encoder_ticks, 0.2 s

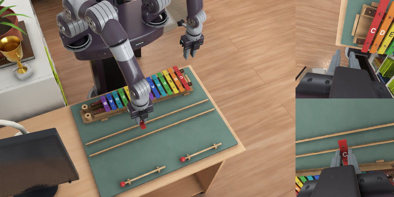R joints -17 33 27 84 1 36 17, 472 -60 87, 0 1 -100, 0 -100 -1, 19. L joints 26 -5 41 128 0 16 -26, 253 281 116, -1 -1 -100, 0 -100 1, 25. Torso joints 651. Base. Camera 1063 -299 1189, -51 23 -83, 40 92 1
1853,2421,2354,3004,2056,2456,2238,19,2340,1988,2514,3509,2052,2232,1754,25,651,0,0,2048

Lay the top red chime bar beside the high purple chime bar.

1893,2315,2403,3127,2056,2397,2197,0,2340,1988,2514,3510,2052,2232,1754,25,651,0,0,2048
